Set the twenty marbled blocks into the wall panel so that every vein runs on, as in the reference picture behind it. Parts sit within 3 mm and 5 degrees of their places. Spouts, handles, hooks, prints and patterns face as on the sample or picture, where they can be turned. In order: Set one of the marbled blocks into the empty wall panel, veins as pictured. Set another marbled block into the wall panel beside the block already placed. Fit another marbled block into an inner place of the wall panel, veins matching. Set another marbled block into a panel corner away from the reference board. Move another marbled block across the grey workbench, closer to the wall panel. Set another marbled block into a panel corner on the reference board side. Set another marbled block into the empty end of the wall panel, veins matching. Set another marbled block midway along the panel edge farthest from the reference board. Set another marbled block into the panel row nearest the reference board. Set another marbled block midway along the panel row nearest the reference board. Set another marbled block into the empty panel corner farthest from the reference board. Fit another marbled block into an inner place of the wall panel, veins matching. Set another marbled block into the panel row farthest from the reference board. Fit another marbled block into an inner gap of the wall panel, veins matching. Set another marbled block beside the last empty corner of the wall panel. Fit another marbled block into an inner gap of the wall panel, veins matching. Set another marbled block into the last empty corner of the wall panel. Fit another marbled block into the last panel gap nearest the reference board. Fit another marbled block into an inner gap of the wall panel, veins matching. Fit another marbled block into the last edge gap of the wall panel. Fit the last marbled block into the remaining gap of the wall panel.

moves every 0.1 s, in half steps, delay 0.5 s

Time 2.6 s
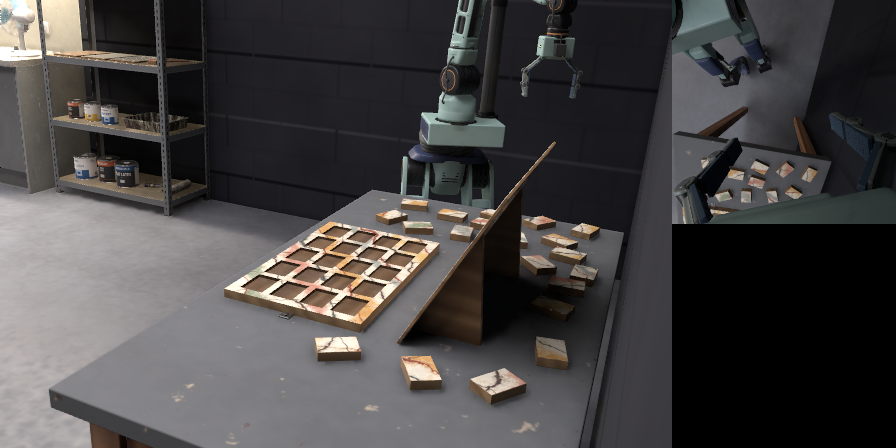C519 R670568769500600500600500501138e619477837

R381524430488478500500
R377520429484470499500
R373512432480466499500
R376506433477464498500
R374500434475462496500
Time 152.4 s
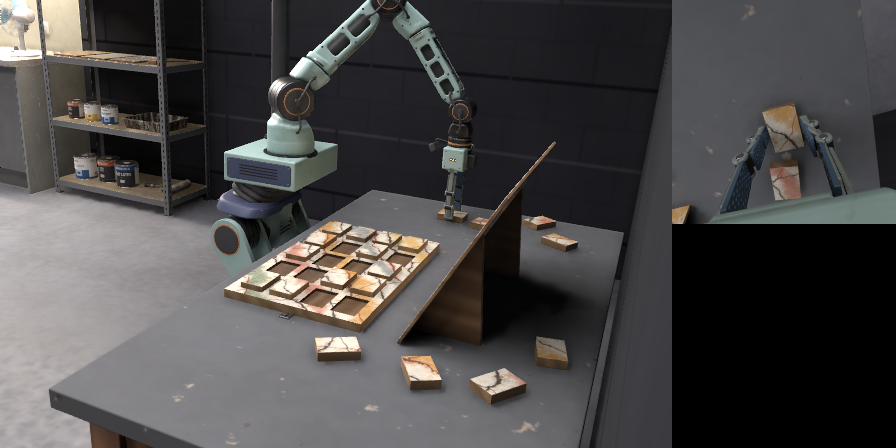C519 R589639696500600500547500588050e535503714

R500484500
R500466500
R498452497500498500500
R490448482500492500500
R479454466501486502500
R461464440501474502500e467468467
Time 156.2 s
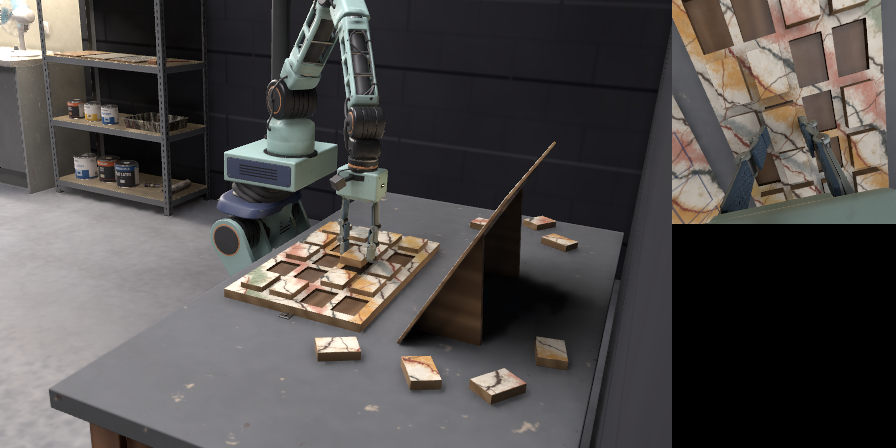C519 R519631592500600500410500544050e503496648

R500510500
R501510502
R501510502
R500506500
hold
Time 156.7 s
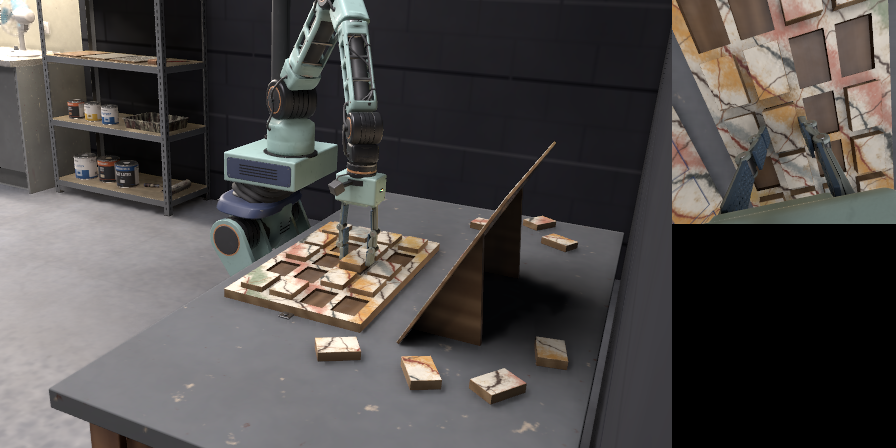C519 R519634592500600500410500544050e503498646

R500502500
hold
hold
R500502500500500500510
R500500500500500500505
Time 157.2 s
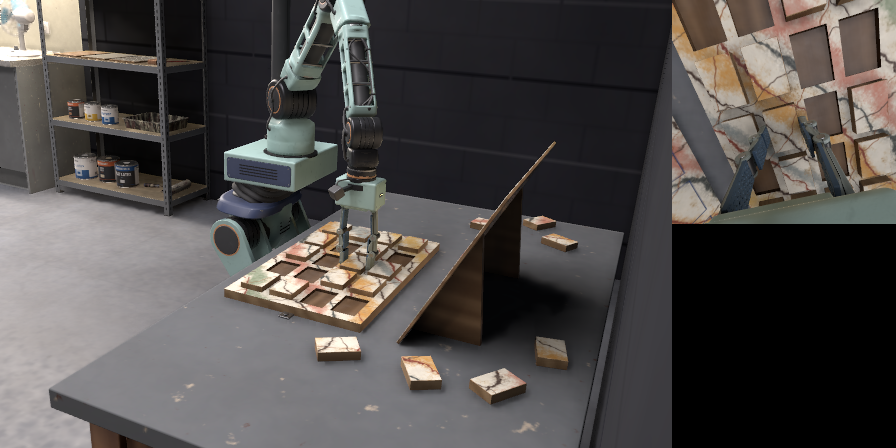C519 R519636592501600500410501544050e504499645

R500496500
R500488500
R500476500
R501466502500500500512
R507462507500504500500
R517464518500510500500
R539470536500522500500
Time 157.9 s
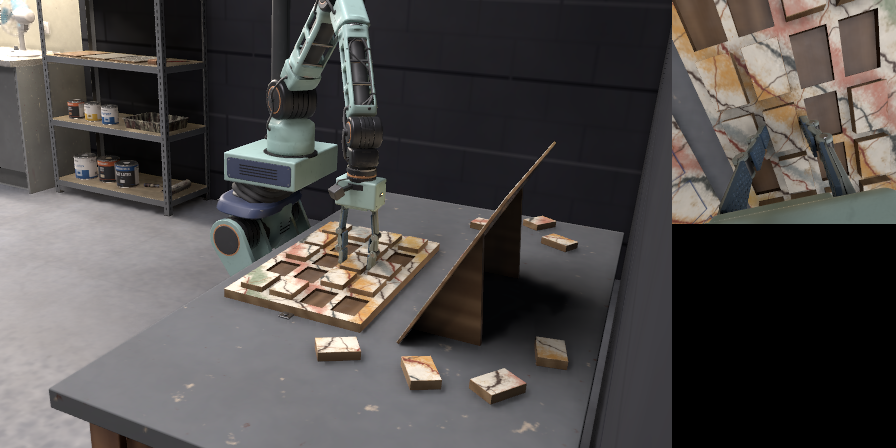C519 R519636592501600500410501544055e504498645

R560480556500534500500
R580488574500542500500
R591494583500548500500
R596498590500552500500e550496563
R596500590500554500500
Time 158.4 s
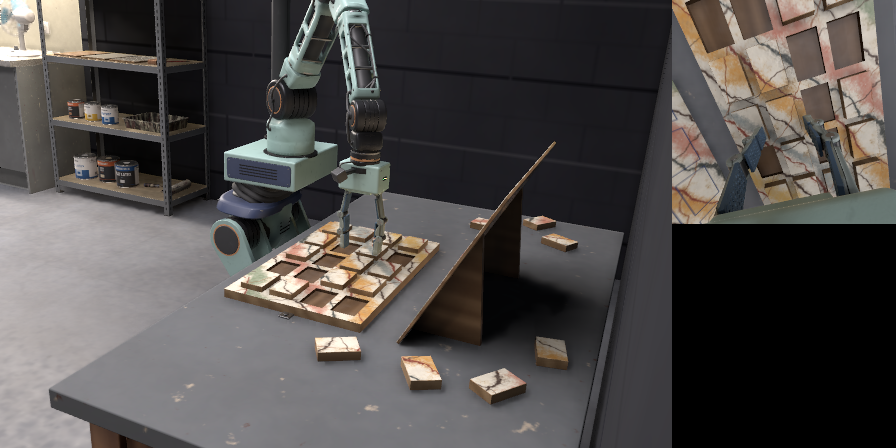C519 R521627594501600499413501549067e502494651

R596502590500554500500
R596502590502554499500
R597500591502554499500
R598500590502554499500
R598500590500554500500
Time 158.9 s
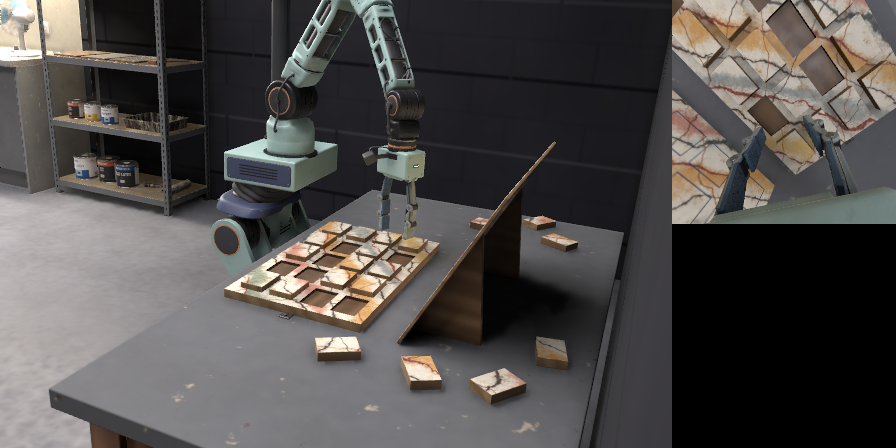C519 R542624613501600499437501578067e512491666

R597502591500554500500
R596502590501554497500e543528565
R597504591501554497500
R596508590501554497500
R594516588501552497500
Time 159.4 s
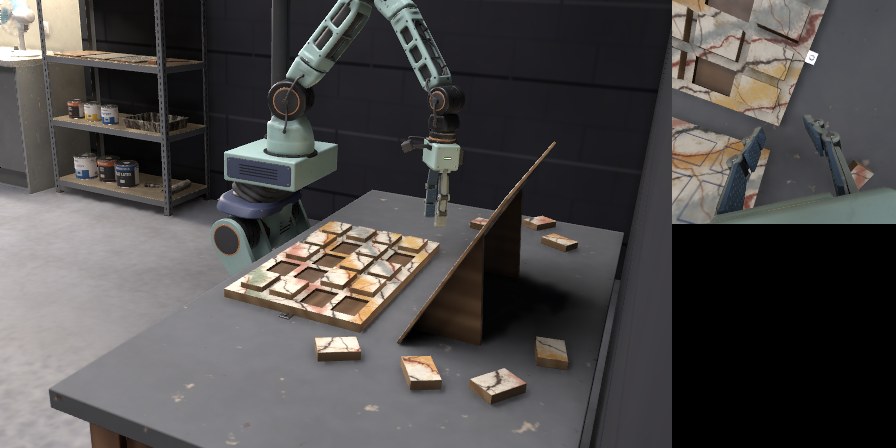C519 R570625640500600499487501599067e524493682

R582522577502546499500
R570524563500538500500
R548522542501526497500
R526518523501514497500
R511512509501506497500
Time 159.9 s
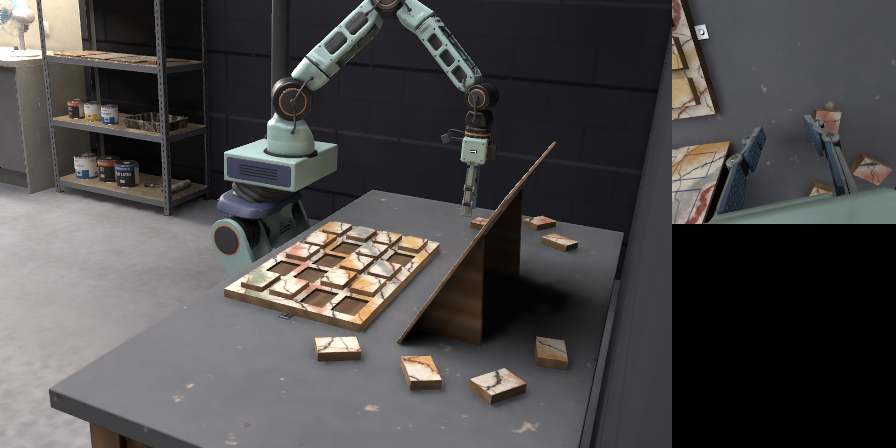C519 R596626665500600499537501593067e536501700

hold
hold
hold
hold
R500510500
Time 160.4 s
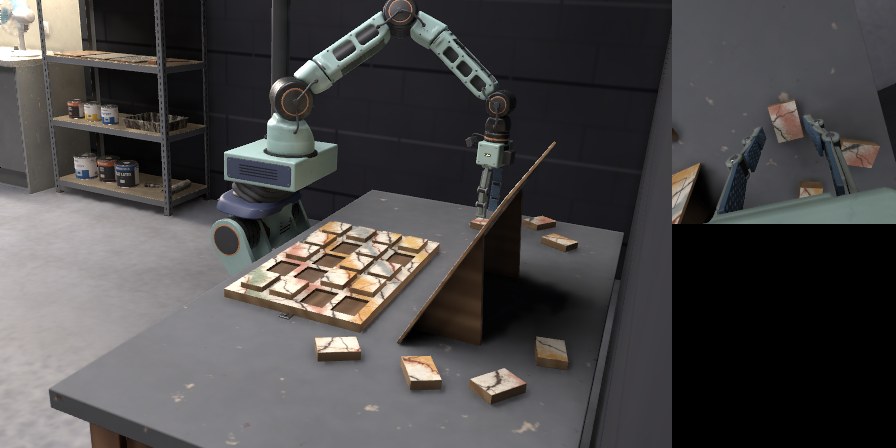C519 R609631678499600500559501581067e544512709

R500518500
R501526502
R501530502
R500526500
R500516500
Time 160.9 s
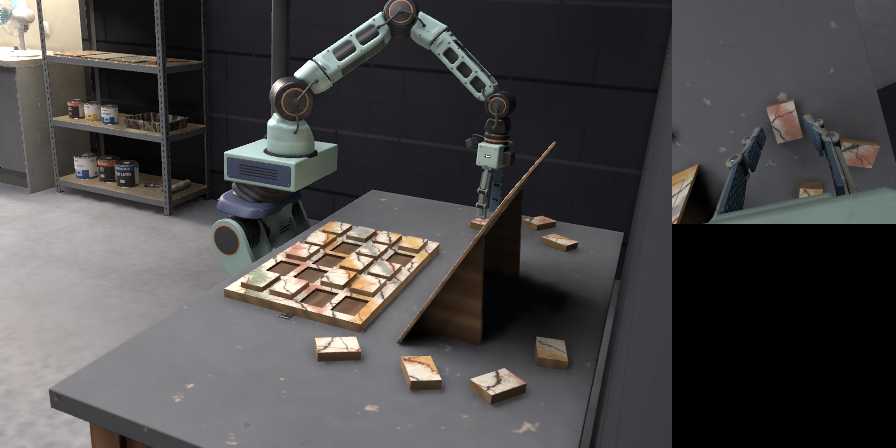C519 R610632678500600500559500580067e544512709

R500506500
R500502500502500499478
hold
R500500500
hold
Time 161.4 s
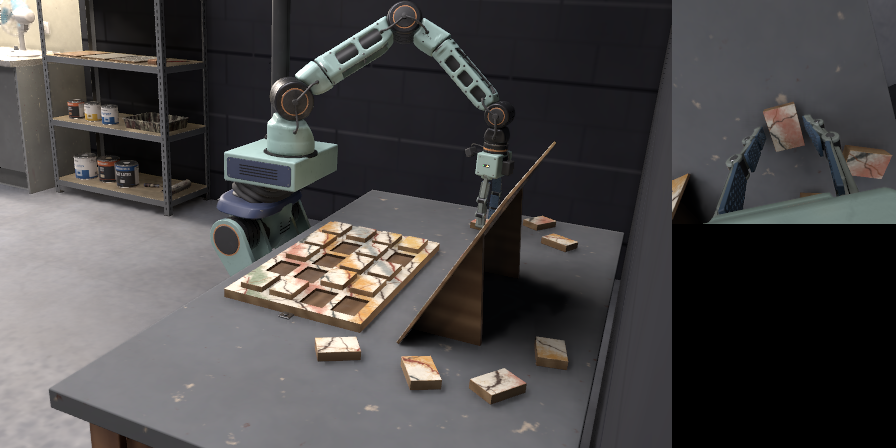C519 R610638679500600500559500580067e547516709

hold
hold
R500500500500500500494
R500494500
R500484500
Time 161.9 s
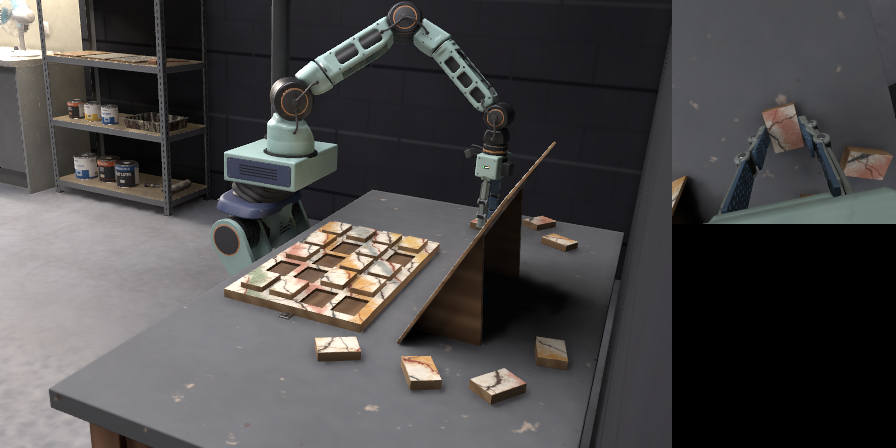C519 R610639679500600501559499580050e547516708

R499466498e490486510
R498452497
R488448486498494501500
R475452471498488501500
R454462447501480502500
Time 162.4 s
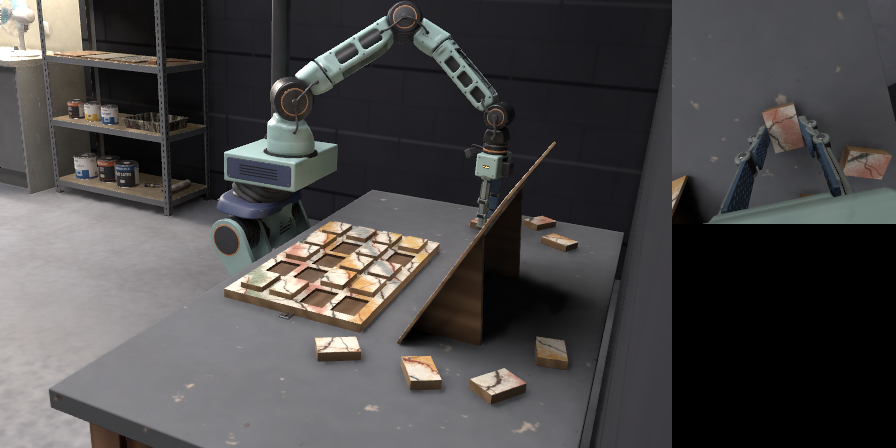C519 R610639679500600501559499580050e547515708

R432474423501470502500
R418484406501464502500
R411492399501460502500
R407498396499458503500
R407500396498458501500e468478439
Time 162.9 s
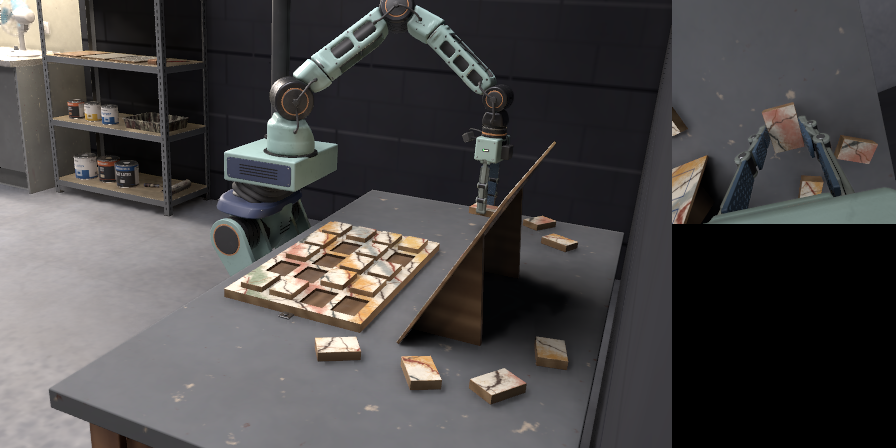C519 R607627676501600500556500583050e542509708

R409498395500460500500e469482441
R409498395501458502500
R409500395498458501500
R407502396498458501500
R408500398498458501500
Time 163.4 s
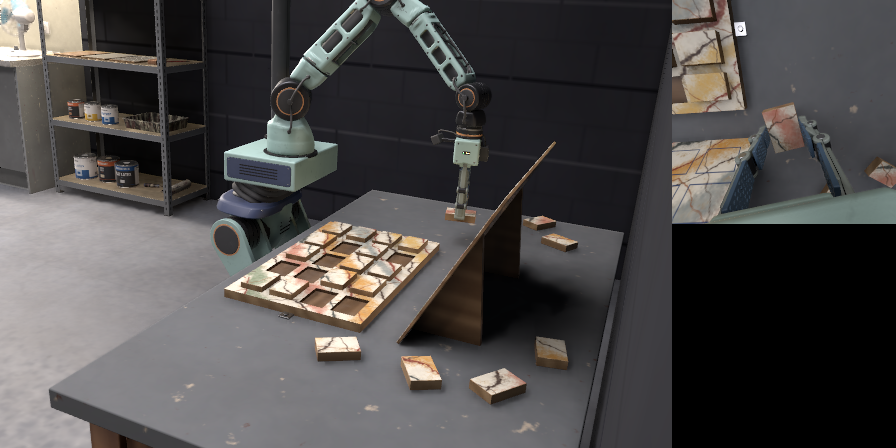C519 R583624648500600500522499598050e532498692

R409498395500458500500
R409498395501458502500e469508437
R409500395498460501500e471512437
R410500397498460501500e466514436
R410500397498458501500e462518434
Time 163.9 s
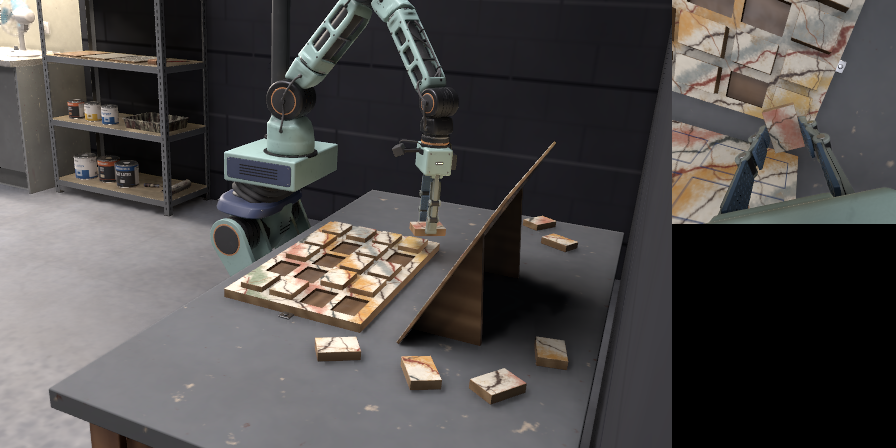C519 R558623619500600500483500599050e523494674

R407500396500458500500e458522432
R407500396500458500500e457526430
R409502395498458501500e455532431
R411504399497460499500e452538434
R415508405499462498500e453542435
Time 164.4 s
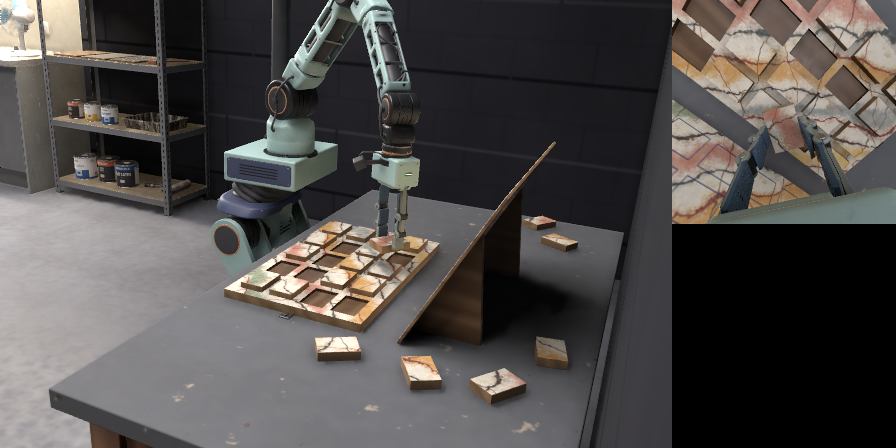C519 R534623591500600500447500585050e514497656

R425514416500466500500
R447522437498476501500
R467526462497484499500
R485522481
R495516493
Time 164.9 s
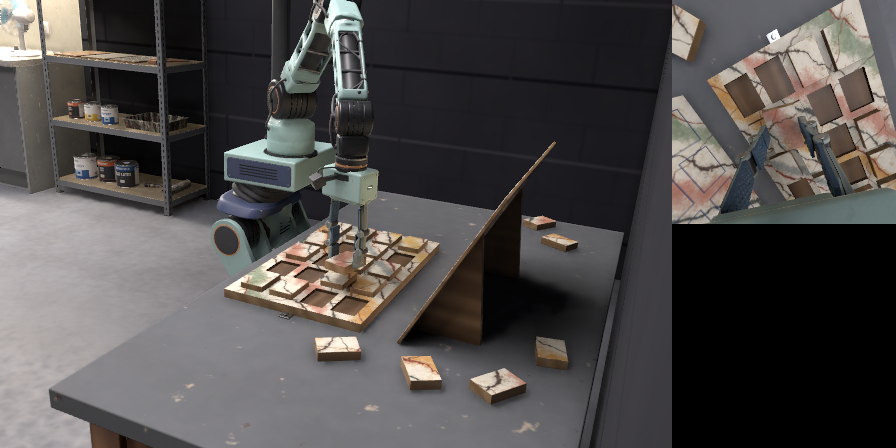C519 R509624563500600501419500558050e501505637

R500510500
R500506500
hold
R500500500
hold
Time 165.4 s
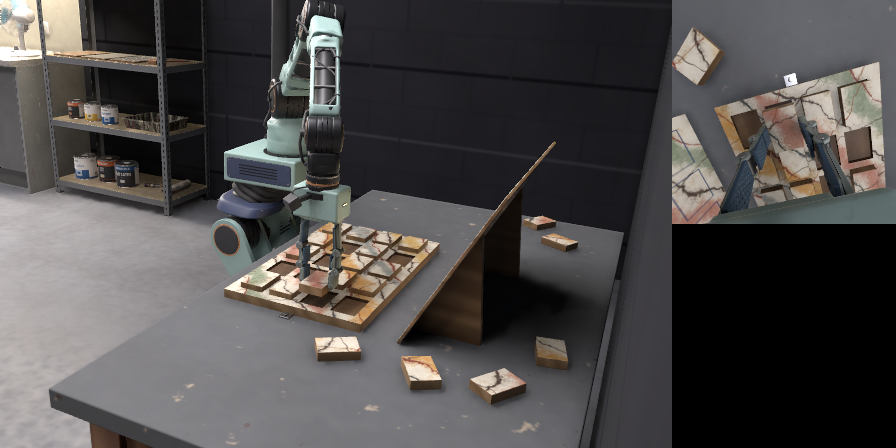C519 R499629550500600500410500544050e494515625

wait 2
R502504499
R503508501500498500500
R503512501
R500512500
R500512500
R500512500
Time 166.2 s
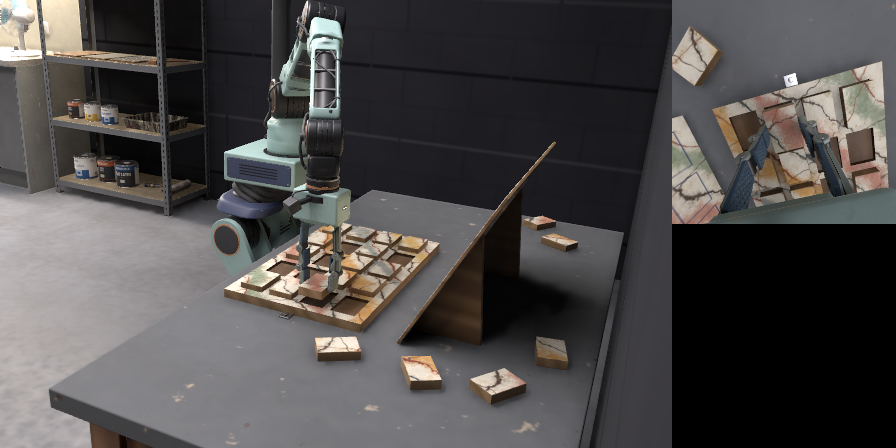C519 R499631550500600500410500544050e494515625

R501512502
R500512500
R500508500
R500504500
R500502500
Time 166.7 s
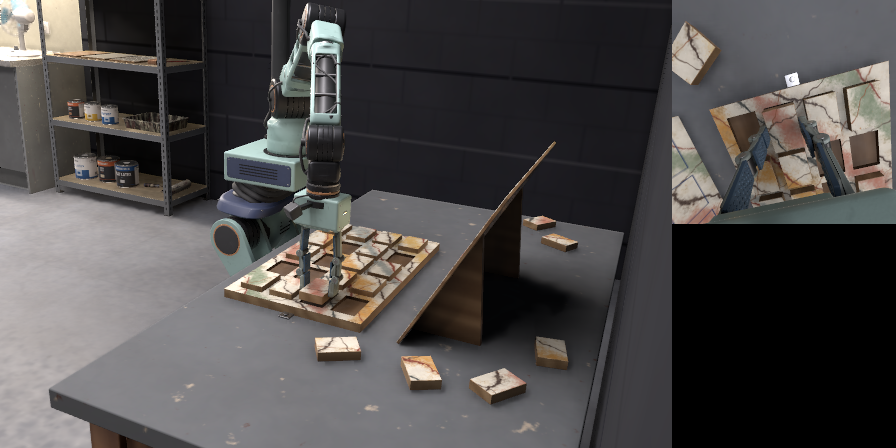C519 R499633550500600500410500543050e494517624

hold
hold
R500500500501500502510
R500498500499500503505
R500494500498500501500
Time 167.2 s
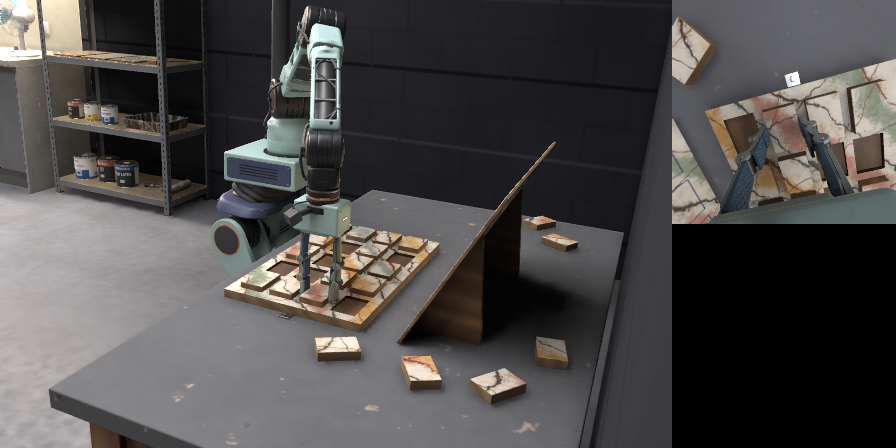C519 R499636550500600500410500543050e494518623

R500486500
R500462500
R501440502500500500512
R508432509
R518442519502502499500
R536456541502504499500
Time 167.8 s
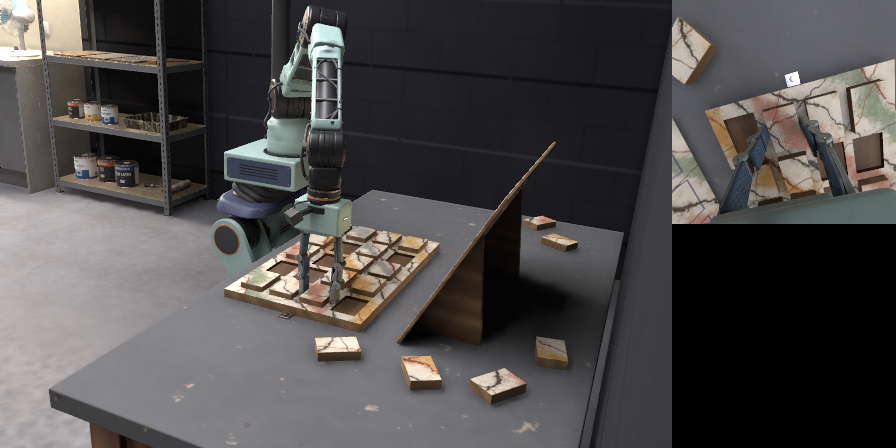C519 R499636550499600500410500543055e494518623

R554468565503506501500
R575480584503508501500e538456559
R585492595502508499500e539460560
R592498602503510498500
R591498600503512498500
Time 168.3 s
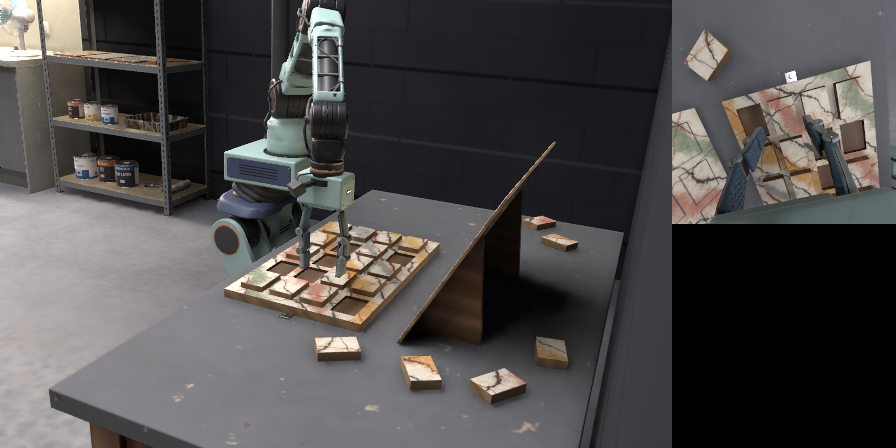C519 R501622552500600500410500544067e494510629

R594500598504512499500
R595500600504510499500
R594500598503510498500
R593500596503512498500
R597500596503512498500e533492548
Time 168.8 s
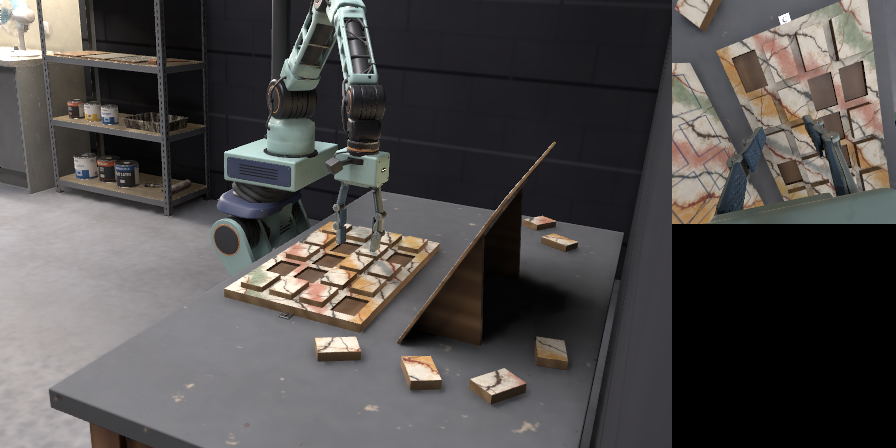C519 R520617575501600501414500550067e502498644

R599502595503512498500e535496547
R600500596503512498500e532500543
R598500593503510498500e532502539
R601500593502510496500e534506539
R602502592502512496500
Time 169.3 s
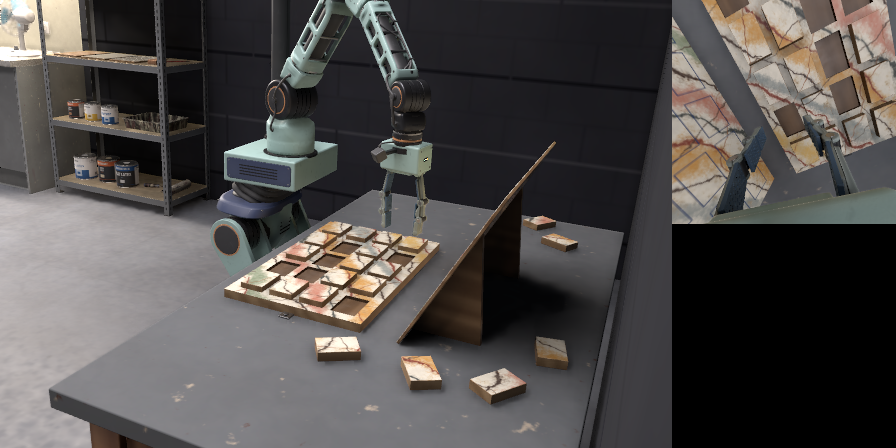C519 R543617599502600503419500559067e509493659

R602500588503512498500
R604500588503512498500
R604502588502512496500
R606500587502512496500
R608500586502512496500
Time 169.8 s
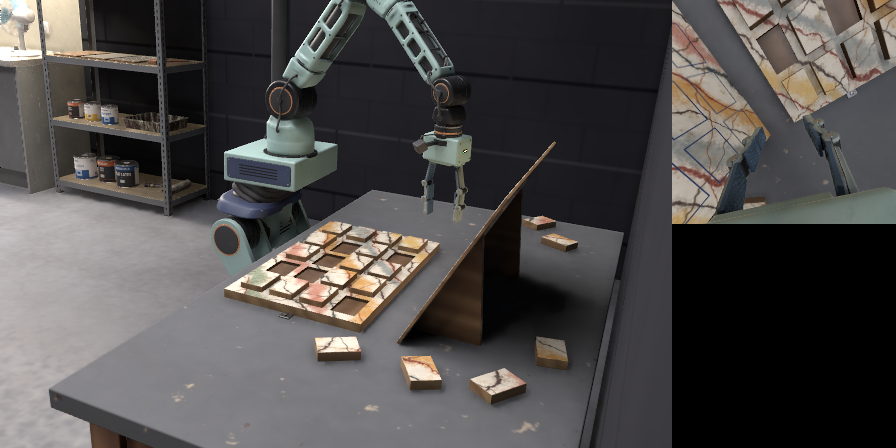C519 R573617628504600505427500568067e519493671

R609502585502510496500
R610504582502510496500e554548540
R610508579502512496500
R612518578501512494500
R610530575501512494500
